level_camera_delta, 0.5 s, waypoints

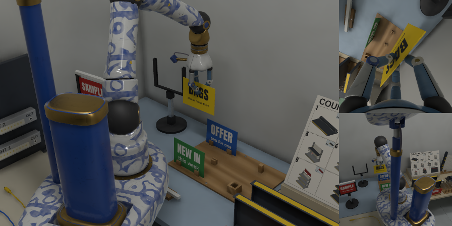R 76 809 1555, -1 100 -2, 69 3 72, 0, tips 0 -6 146, 5 5 145, -4 5 146. Base. Camera 1071, -2 50 87, 100 4 0

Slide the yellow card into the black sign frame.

R465401571501497499553t500535471i463477456m537477455
